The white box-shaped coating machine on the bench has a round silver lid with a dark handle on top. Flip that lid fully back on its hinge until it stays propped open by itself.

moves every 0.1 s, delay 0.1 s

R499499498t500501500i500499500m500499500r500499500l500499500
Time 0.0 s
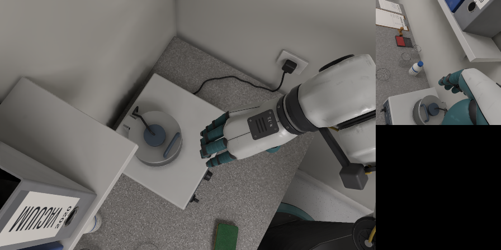C576 R526642275500600500403500474096t515488623i521606624m504606625r487607622l472604602e621626292

R496503499501502501500t500512501i500488501m500488500r500488500l500491505
R492510501502506502500t500512501i500486501l500492504
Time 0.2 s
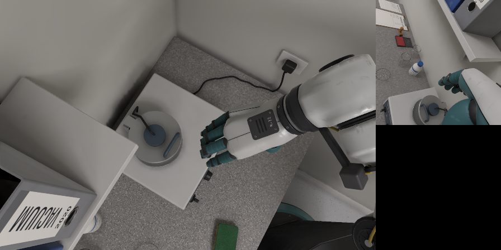C576 R525642275500600500403500475096t515489623i521604625m504605625r487606622l472603603e621626292

R486519503504511503500t500514501i500487500m500488500r500489500
R481525503505515505500t500502500i500499500m500499500r500494500l501494502
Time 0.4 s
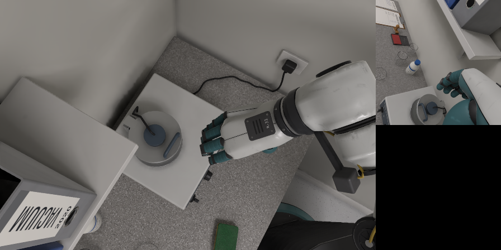C576 R524645276498600502402499480080t515499624i521593625m504595625r487596622l472596607e620627294

R478529501505516506500t500513501i500494501m500496500r500493500l500495502
R477530499506517506500t500504500i500496500m500495500
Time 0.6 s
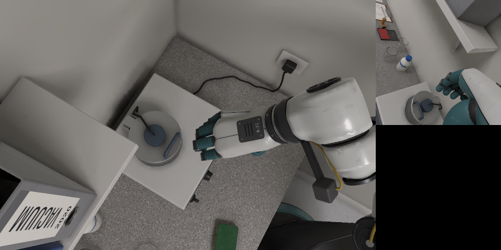C576 R520651277495600505401496490075t515502625i521591625m504594625r488592622l473591609e618631298

R476530499506517506500i500496500m500495500
R476529498506517506500t500499500i500501500m500499500
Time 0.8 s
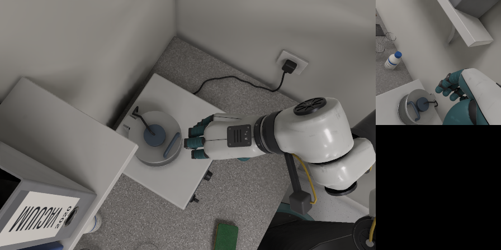C576 R515657278492599510400492502065t515508625i521587626m504590625r488588622l473589609e614636303

R477529498506517507500t501517499i500493500m500495500r500499500
R478528499506517508500t500501500i500499500m500499500
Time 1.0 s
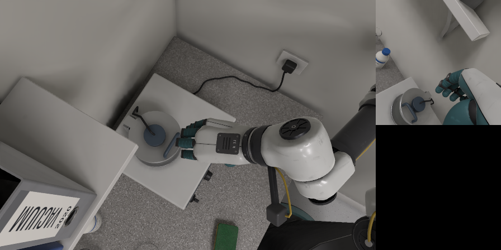C576 R510663278489598515402487513065t515508625i521587626m504589625r488588622l472589609e609641306

R479528499505516509500t500512499i500493500m500495500
R480529500505516510500t499491500i500504500m500501500
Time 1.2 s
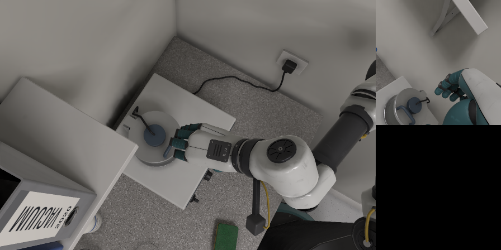C576 R506669278486597520405481524056t515514625i521584626m504587625r488587622l472589609e603645309

R481530500505516511500
R483531501505515511500m500501500
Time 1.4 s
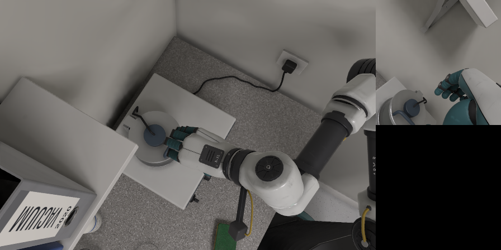C576 R502675279481595525410474533056t515514625i521584626m504586625r488587622l472589609e596649310

R485531502505515511500
R487533503505515512500
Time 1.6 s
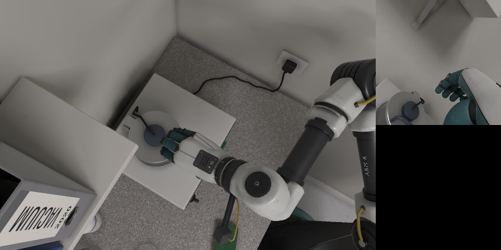C576 R499682279477593530416466542063t515508625i521587626m504587625r488587622l472589609e590654311

R490534504505514512500
R492536505505513513500
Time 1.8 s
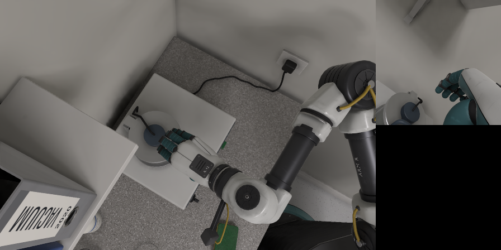C576 R496688281473590535424458549064t514508625i521587626m504586625r488587622l472589609e585657311

R494537507504512514500
R496538507504511514500
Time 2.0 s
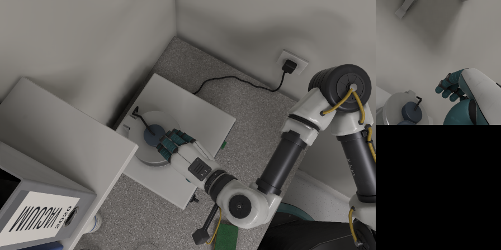C576 R494696282468586541433449554064t514508625i521587626m504586625r488587622l472589609e581661311

R498534507504510513500
R499525505503507511500
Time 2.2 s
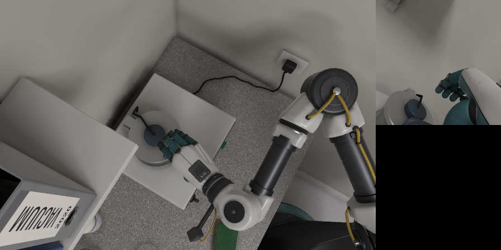C576 R493704284463581545442442557064t514508625i521587626m504586625r488587622l472589609e577665311

R500514502502504507500
R500505500
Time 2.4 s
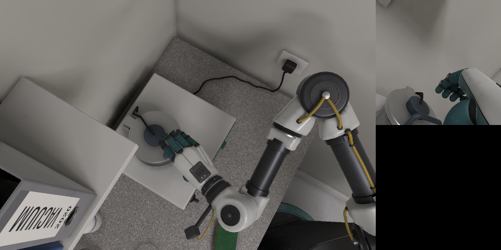C576 R493708286459577548449437558064t514508625i521587626m504586625r488587622l472589609e574666310

hold
R500498498500500500500
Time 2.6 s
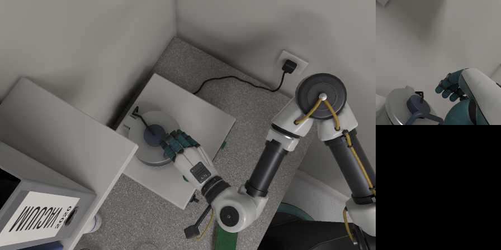C576 R493709286459577549450436559064t514508625i521587626m504586625r488587622l472589609e573666309

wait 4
R500498498
R500497497
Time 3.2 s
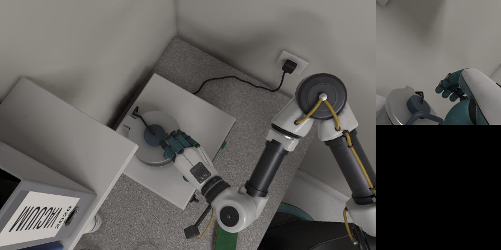C576 R493709286459577549450436559064t514508625i521587626m504586625r488587622l472589609e573666309

hold
hold
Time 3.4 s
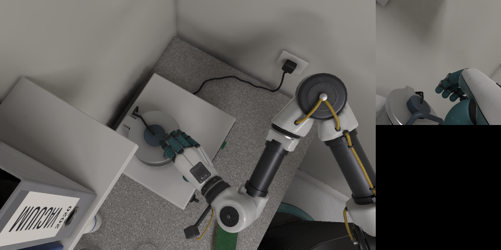C576 R493709286459577549450436559064t514508625i521587626m504586625r488587622l472589609e573666309

hold
R499514504
